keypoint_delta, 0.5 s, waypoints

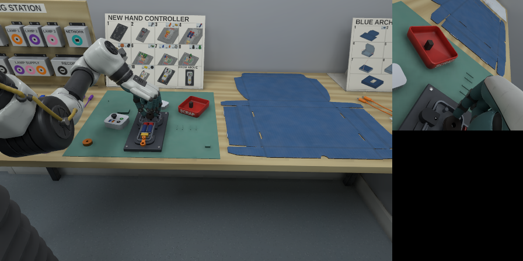R -147 414 645, 1 100 0, 100 -1 -2, 12, tips 14 28 124, 15 65 125, 7 45 63, -10 42 56, -22 41 51. Base. Camera 458, 1 60 80, 100 -1 0

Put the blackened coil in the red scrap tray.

R530470520512500496488500504t501508498i501492498m500500500r499501499l501499501 B500500500
